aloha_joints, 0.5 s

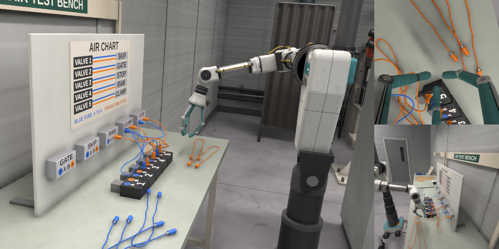R joints 81 84 -97 95 96 -60 -113, 505 -563 118, 22 18 -96, -52 85 5, 26, tips 0 -19 199, 17 10 199, -16 10 199. Torso joints 485. Base. Camera 153 1034 607, 21 -94 -26, -97 -23 7
[1.417, 1.469, -1.696, 1.663, 1.681, -1.046, -1.970, 0.15, 0.000, -0.019, 0.199, 0.017, 0.010, 0.199, -0.016, 0.010, 0.199, 0.485, 0.000, 0.000, 0.000]

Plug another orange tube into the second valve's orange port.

[1.445, 1.412, -1.789, 1.511, 1.879, -1.114, -2.242, 0.15, 0.000, -0.019, 0.199, 0.017, 0.010, 0.199, -0.017, 0.010, 0.199, 0.485, 0.000, 0.000, 0.000]
